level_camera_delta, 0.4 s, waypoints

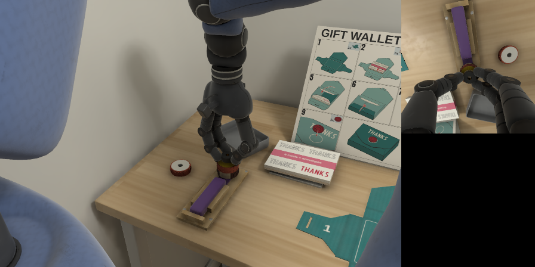R 34 483 678, 0 100 -1, -72 0 69, 18, tips 0 -21 176, 15 20 178, -15 19 177. Camera 553, -3 53 85, 100 6 0

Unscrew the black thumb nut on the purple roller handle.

R500500502500408500485t500510496i500490497m500493498
